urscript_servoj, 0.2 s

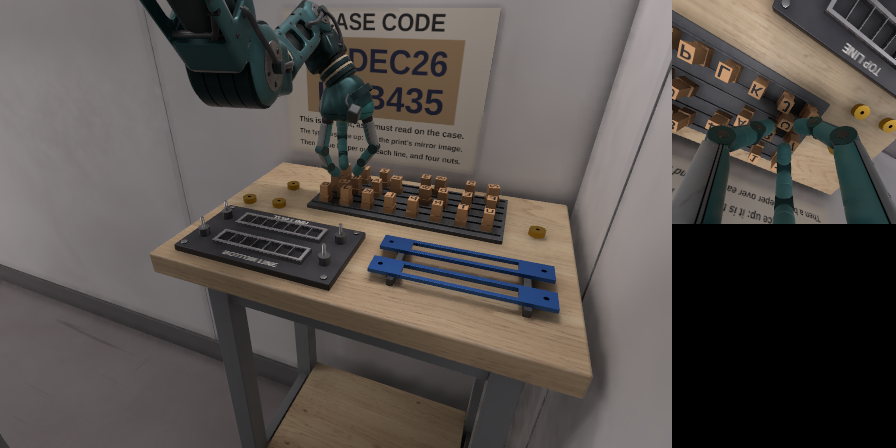R joints -31 32 70 -41 -106 -91, 512 180 73, -1 0 -100, -37 93 0, 27, tips 0 -22 153, 19 11 153, -19 11 153. Torso joints 770. Base. Camera 0 -308 354, 61 62 -50, 70 -71 -1
servoj([-0.5424, 0.5641, 1.2149, -0.7162, -1.8426, -1.5834])
rq_move(208)
set_thumb([0.000, -0.022, 0.153])
set_index([0.019, 0.011, 0.153])
set_middle([-0.019, 0.011, 0.153])
set_torso([0.770])
set_base([0.000, 0.000, 0.0000])

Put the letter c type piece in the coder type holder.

servoj([-0.5420, 0.5637, 1.2019, -0.7120, -1.8290, -1.5732])
set_index([0.018, 0.011, 0.153])
set_middle([-0.018, 0.011, 0.153])
set_base([0.000, 0.000, -0.0002])
